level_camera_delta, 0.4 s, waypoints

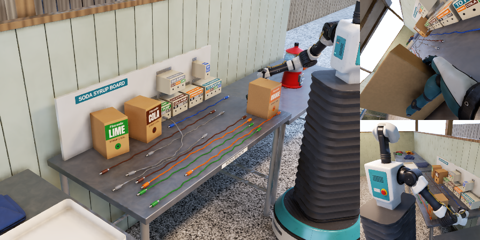R 510 960 2285, 20 7 -98, -98 8 -20, 96, tips 15 -29 113, 21 118 116, 4 118 116, -12 119 114, -29 119 90. Base. Camera 1053, 0 44 90, 100 -1 0

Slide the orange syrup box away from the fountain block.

R506499498500498500500t500500500i500496502m500491502r499504498l500500500 B500500500
